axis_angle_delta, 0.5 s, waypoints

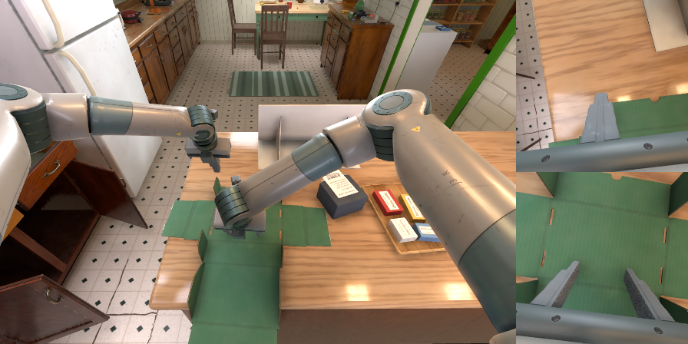R 523 75 27, 34 0 -94, 0 -100 0, 80. L 731 192 91, 34 0 -94, 1 -100 0, 0. Base. Camera 139 7 665, 71 5 -70, 7 -100 0

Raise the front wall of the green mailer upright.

right position: 0.2 -0.2 -1.7; rotation: 0.94 -0.28 0.21 0.2; gripper: 10.0
left position: -2.1 -0.2 -0.8; rotation: -0.98 0.00 -0.17 0.2
base: 0.0 0.0 0.0
